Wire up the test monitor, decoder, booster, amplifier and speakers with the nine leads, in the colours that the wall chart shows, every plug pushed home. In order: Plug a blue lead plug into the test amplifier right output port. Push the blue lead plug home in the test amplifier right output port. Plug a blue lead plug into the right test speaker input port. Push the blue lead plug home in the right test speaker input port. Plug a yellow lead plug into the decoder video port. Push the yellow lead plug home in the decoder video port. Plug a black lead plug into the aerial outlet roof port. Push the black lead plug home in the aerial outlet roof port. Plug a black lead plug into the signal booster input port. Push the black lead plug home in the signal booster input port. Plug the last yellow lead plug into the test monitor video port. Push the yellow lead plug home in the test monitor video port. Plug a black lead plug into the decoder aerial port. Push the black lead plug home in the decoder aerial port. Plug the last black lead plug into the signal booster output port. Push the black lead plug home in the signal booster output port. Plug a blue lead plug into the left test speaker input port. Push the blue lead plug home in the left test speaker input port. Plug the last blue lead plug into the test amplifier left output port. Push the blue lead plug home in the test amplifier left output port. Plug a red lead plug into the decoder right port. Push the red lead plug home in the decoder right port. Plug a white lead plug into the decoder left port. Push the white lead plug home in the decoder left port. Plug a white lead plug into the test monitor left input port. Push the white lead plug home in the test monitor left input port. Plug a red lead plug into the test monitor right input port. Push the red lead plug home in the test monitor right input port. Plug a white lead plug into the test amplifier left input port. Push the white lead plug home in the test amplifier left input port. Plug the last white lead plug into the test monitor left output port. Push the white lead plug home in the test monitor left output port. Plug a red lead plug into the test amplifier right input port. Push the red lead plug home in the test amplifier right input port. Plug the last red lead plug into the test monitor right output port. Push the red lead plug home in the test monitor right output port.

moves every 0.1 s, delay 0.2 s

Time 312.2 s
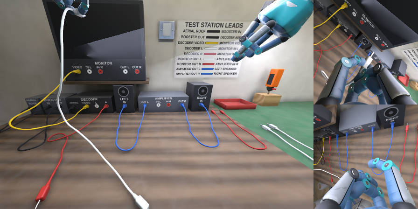C520 R562493330455575549551566445000t500518596i515500623m500484568r485500623e639453255 L456475326496570572496428570000t500483596i510500621m500516568r490500622e388441271 E500520

L485549511498500500500
L486549511498500500500
L487549512498500499500
L488549514498500499500e496524504
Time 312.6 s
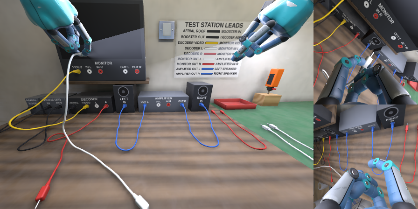C520 R562493330455575549551566445000t500518596i515500623m500483568r485500623e639453255 L449497331496572569496431572000t500483596i510500621m500516568r490500622e383452273 E500520

L490548517498500500500e501522507
L494547520498500500500
L497547524498500500500
L498546526
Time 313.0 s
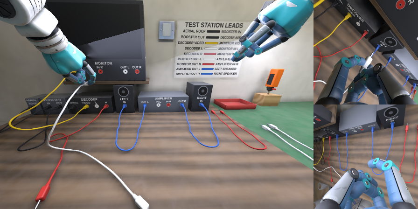C520 R562493330455575549551566445000t500517596i515500623m500484568r485500623e639454255 L445518339496574567496433574000t500482596i510500621m500517568r490500622e383463276 E500520

L495543529498500500500
L491539531e511520510
L482531533499500500500
L473524531
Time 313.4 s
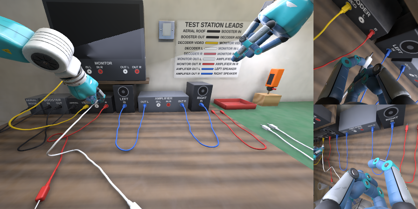C520 R562493330455575549551566445000t500518596i515500623m500484568r485500623e639453255 L443537352496576564496436576000t500483596i510500621m500516568r490500622e387474281 E500520

L467518523
L468513513
L476506509
L485502509
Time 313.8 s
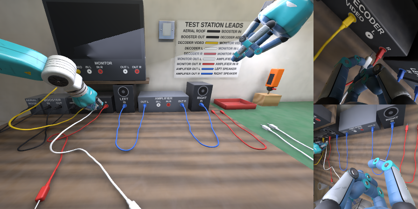C520 R562493330455575549551566445000t500517596i515500623m500484568r485500623e639453255 L430547362496577564496436577000t500482596i510500621m500516568r490500622e386479280 E500520

L494500506
hold
hold
hold
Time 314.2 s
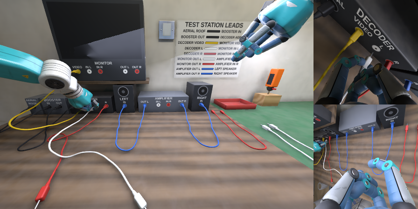C520 R562493330455575549551566445000t500518596i515500623m500484568r485500623e639453255 L426548365496577564496436577000t500483596i510500621m500516568r490500622e386479279 E500520

hold
hold
L500498501
Rm500500509 L500498503499500500500
L500499504499501500500
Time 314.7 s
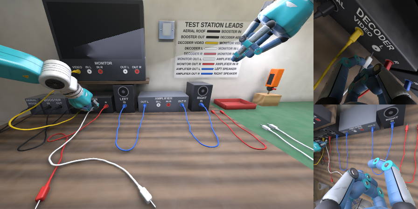C520 R562493330455575549551566445000t500518596i515500623m500483568r485500623e639453255 L426548365496577564496436576000t500482596i510500621m500516568r490500622e386479280 E500520

L500499504499501500500
L499499505
L500498505
L500498504
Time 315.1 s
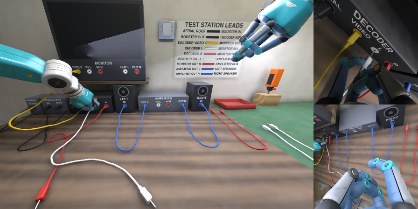C520 R562493330455575549551566445000t500517596i515500623m500484568r485500623e639453255 L426548367496578563496437577000t500482596i510500621m500517568r490500622e388479281 E500520

L500498504
L500498505
L500499506
L499499507
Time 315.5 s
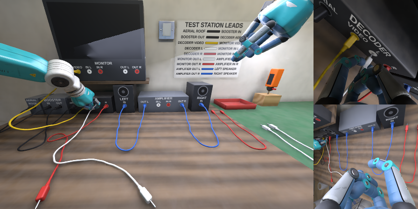C519 R562493330455575549551566445000t500518596i515500623m500484568r485500623e639454255 L426548369496578563496437578000t500483596i510500621m500516568r490500621e389480282 E500520

L500499507
hold
hold
L499499502
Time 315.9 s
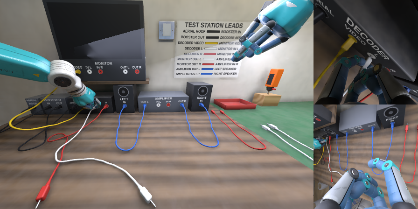C519 R562493330455575549551566445000t500517596i515500623m500484568r485500623e639454255 L426548371496578563496437578000t500482596i510500621m500516568r490500621e390480283 E500520

L499499500
hold
hold
hold
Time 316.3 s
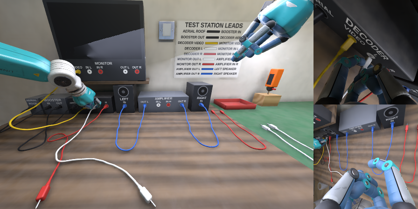C519 R562493330455575549551566445000t500518596i515500623m500484568r485500623e639453255 L426548371497578563496437578000t500483596i510500621m500516568r490500621e389480282 E500520

Li509500499r491500499
hold
Li509500499r491500499
Li506500501r494500501
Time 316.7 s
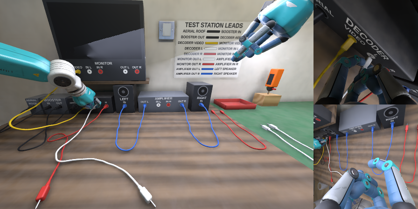C520 R562493330455575549551566445000t500518596i515500623m500484568r485500623e639453255 L426548371496578563496437577000t500482596i512500620m500516568r488500620e390480282 E500520

Li500500502r500500502
Li496500502r503500502
Li496500502r504500502
hold
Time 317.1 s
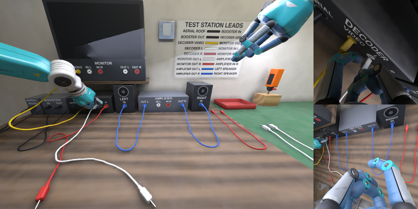C520 R562493330455575549551566445000t500518596i515500623m500484568r485500623e639453255 L426548371496578563496437577000t500482596i519500621m500517568r481500621e390480282 E500520

hold
hold
L500499493e497496498
L500500488501500500500
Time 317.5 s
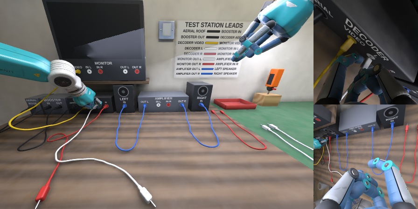C520 R562493330455575549551566445000t500518596i515500623m500484568r485500623e639453255 L426548371496578563496437577000t500483596i516500623m500516568r485500623e390480282 E500520

L501500488
L500502490501500500500
hold
hold
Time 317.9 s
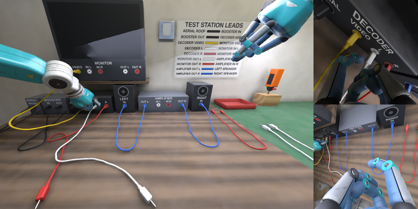C520 R562493330455575549551566445000t500517596i515500623m500484568r485500623e639453255 L426549367496577564496436577000t500482596i515500623m500516568r485500623e387479280 E500520

hold
hold
Li491500500r509500499
Li483500491r517500490
Li482500489r518500489
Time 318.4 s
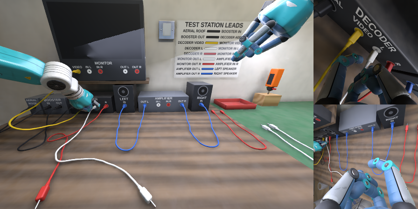C520 R562493330455575549551566445000t500518596i515500623m500484568r485500623e639453255 L426549366496577564496436577000t500483596i515500623m500516568r485500623e387480280 E500520

Li483500489r517500488
Li483500488r517500488
hold
hold
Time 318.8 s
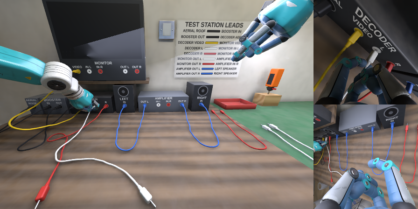C520 R562493330455575549551566445000t500518596i515500623m500484568r485500623e639453255 L426549366496577564496436577000t500483596i506500620m500516568r494500619e387480280 E500520

hold
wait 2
L500498501
L500498503
L500498505
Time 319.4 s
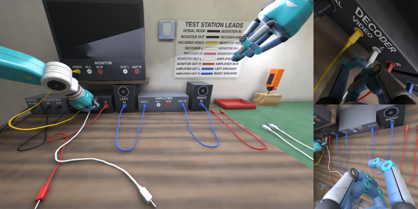C520 R562493330455575549551566445000t500518596i515500623m500484568r485500623e639453255 L426549367496577564496436577000t500482596i506500619m500516568r494500619e387480280 E500520

L500497508
L499497510
L499495512
L500493514
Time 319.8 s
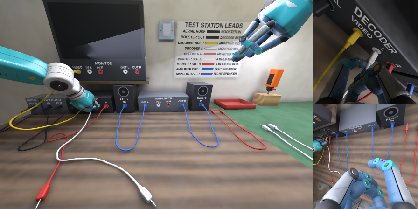C519 R562493330455575549551566445000t500518596i515500623m500484568r485500623e639453255 L426550368496578563496437577000t500482595i503500617m500516568r497500617e388480281 E500520

L500493516
L499492516
L500492513
L500492505
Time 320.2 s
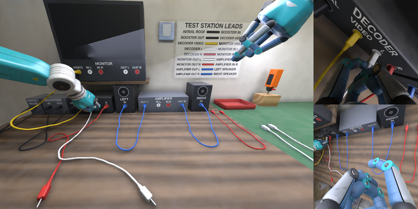C519 R562493330455575549551566445000t500518596i515500623m500484568r485500623e639454255 L426551369496578563496437578000t500482595i503500617m500516568r496500617e389481282 E500520

L500494499
L500495499
L500495499
hold
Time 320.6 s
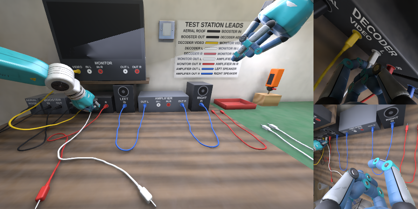C520 R562493330455575548551566445000t500518596i515500623m500484568r485500623e639453255 L426550368496577564496436577000t500482596i503500617m500516568r496500617e388481281 E500520

hold
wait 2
Li511500502r489500502
Li512500503
Li514500505r486500505
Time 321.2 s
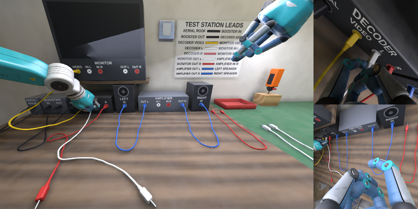C520 R562493330455575549551566445000t500518596i515500623m500484568r485500623e639453255 L426550368496577564496436577000t500483596i504500618m500516568r496500618e388481281 E500520

Li517500506r483500506
Li506500503r493500504
Li498500501r501500501
Li494500499r506500499
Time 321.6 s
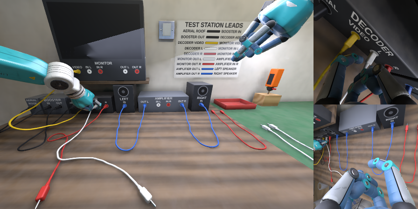C520 R562493330455575549551566445000t500518596i515500623m500484568r485500623e639453255 L426549369496577564496436576000t500482596i521500623m500516568r479500623e388480281 E500520

hold
Lr503500499
Lr502500500
Li499500500
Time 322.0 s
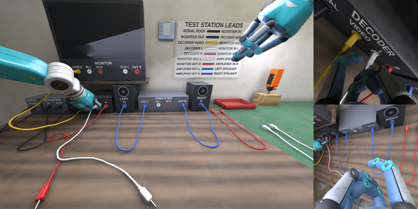C520 R562493330455575549551566445000t500518596i515500623m500484568r485500623e639453255 L426549368496577564496436577000t500482596i516500623m500516568r484500623e388481281 E500520

hold
R497499499500501500500 L501496498
R480499498500505500500 L508485489
R461498496500510500500 L517474481501502500500e493482495
R449498496500513500500 L527476480501513500500
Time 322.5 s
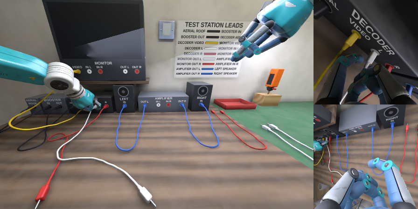C520 R558494330457575550549566443000t500518596i515500623m500484568r485500623e638453257 L427547367496577564496436577000t500483596i515500623m500516568r485500623e387479280 E500520

R447498496500514500500 L535485482500524500500
R448499497500514500500 L538493480499530500500
R452498497500513500500 L535495476499532500500
R462498496501511500500 L531497470500533500500
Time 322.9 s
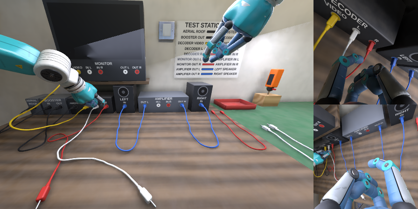C520 R537494329467575557537566435000t500518596i515500623m500484568r485500623e623451274 L442541358515577563519436574000t500482596i515500623m500516568r485500623e385474279 E500520

R473498497501508500500 L527498465500533499500
R486499498500504500500e486498508 L525499463500533499500e496484495
Re494497502 L524499464500532500500
L523500464500532500500
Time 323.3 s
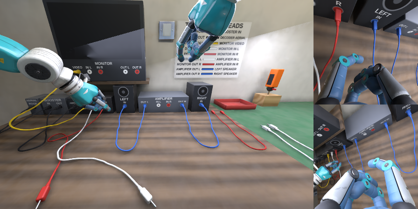C520 R524493328474575561529566431000t500518596i515500623m500484568r485500623e610449283 L455540344543576548551435557000t500483596i515500623m500516568r485500623e383469276 E500520

R500498499 L523500464500532500500
L523501463500532500500
L524500463500533500500
L525500463500533500500
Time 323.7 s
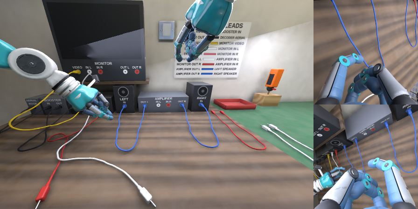C520 R524494328474575561529566431000t500518596i515500623m500484568r485500623e609449283 L465541329560577524571436528000t500482596i515500623m500516568r485500623e382469276 E500520

L525500463500533500500
L525500464500533500500
L525501464500533500500
L525502463500533500500
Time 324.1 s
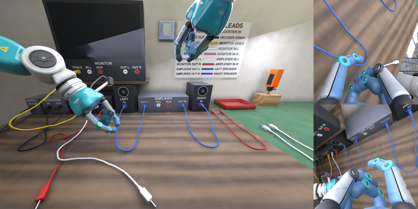C520 R524494328474575561529566431000t500518596i515500623m500484568r485500623e609449283 L476542312564577493576436491000t500483596i515500623m500516568r485500623e385477279 E500520

L525504464500533500500
L524509466500531500500
L522514469500528500500
L517515475500518500500
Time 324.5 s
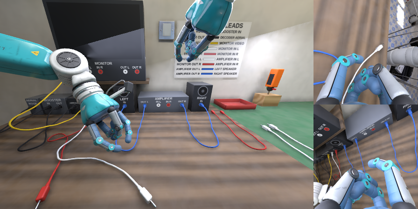C520 R524494328474575561529566431000t500518596i515500623m500484568r485500623e609449283 L486544296553577464563436457000t500483596i515500623m500516568r485500623e395483286 E500520

L511513482
L506508490
hold
L500499499
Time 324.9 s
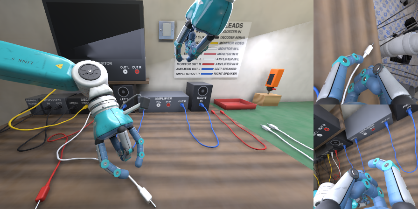C520 R524494328474575561529566431000t500518596i515500623m500484568r485500623e609449283 L491550288547577456556436447000t500482596i515500623m500516568r485500623e402488288 E500520

hold
L501499498
L508503492
L516508485500499500500
L515510485e511505504
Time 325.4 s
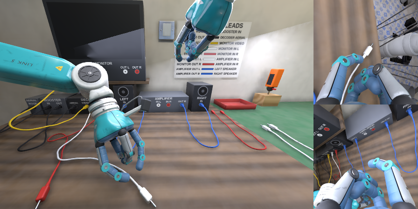C520 R524494328474575561529566431000t500518596i515500623m500484568r485500623e609449283 L492551288547577456556436448000t500483596i515500623m500516568r485500623e403489289 E500520

L510510490e508504503
L505509495
L502507498
L500504499
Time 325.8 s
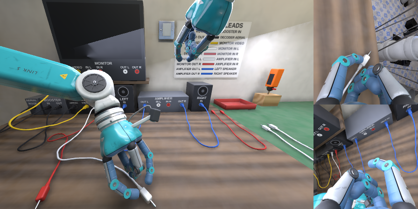C520 R524493328474575561529566431000t500518596i515500623m500484568r485500623e609449283 L497555283547577456556436448000t500482596i515500623m500516568r485500623e406491290 E500520

hold
hold
L500498500
hold
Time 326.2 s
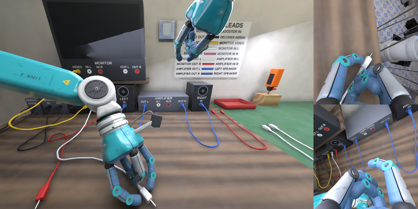C520 R524493328474575561529566431000t500518596i515500623m500484568r485500623e609449283 L497557283547577456556436448000t500483596i515500623m500516568r485500623e407491290 E500520

hold
Li486500495r514500495
Li484500492r517500492
Li484500492r517500491
Li482500489r518500489
hold
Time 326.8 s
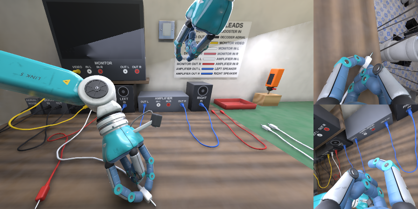C520 R524493328474575561529566431000t500518596i515500623m500484568r485500623e609449283 L497557283547577456556436448000t500482596i510500622m500516568r490500622e407491290 E500520

Li483500489
hold
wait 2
L496486503
L491473508500499500500
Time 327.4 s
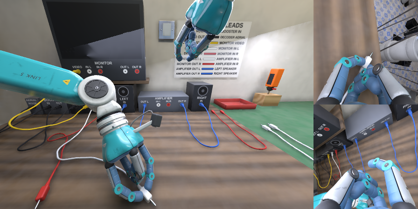C520 R524493328474575561529566431000t500518596i515500623m500484568r485500623e609449283 L497557283547577456556436448000t500483596i510500621m500516568r490500622e407491290 E500520

L485463512500495500500
L480459515500490500500
L473460518500481500500
L467466519500472500500
